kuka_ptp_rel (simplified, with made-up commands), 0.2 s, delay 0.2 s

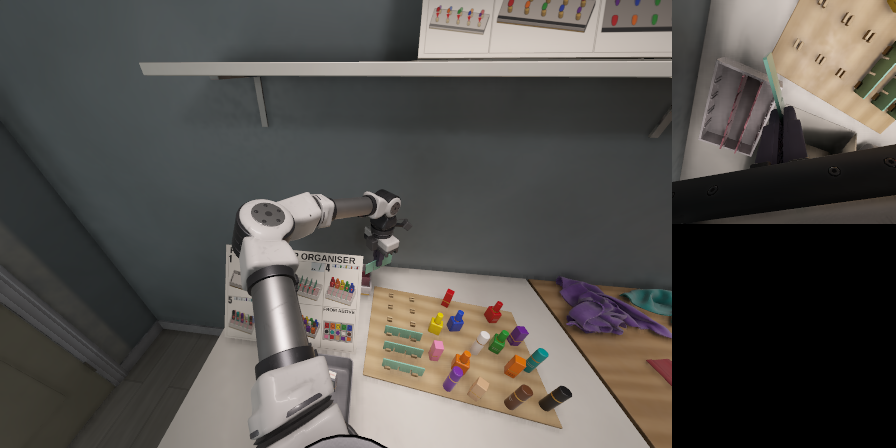R joints -33 108 107 86 70 75 7, 812 -75 180, 0 -1 -100, -81 -59 0, 2. Torso joints 682. Base. Camera 258 9 712, 82 8 -57, 10 -99 0

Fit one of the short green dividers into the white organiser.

PTP_REL {A1 -0.48, A2 -0.19, A3 0.95, A4 -2.99, A5 -0.69, A6 0.36, A7 -4.25}
GRIP(0.0)
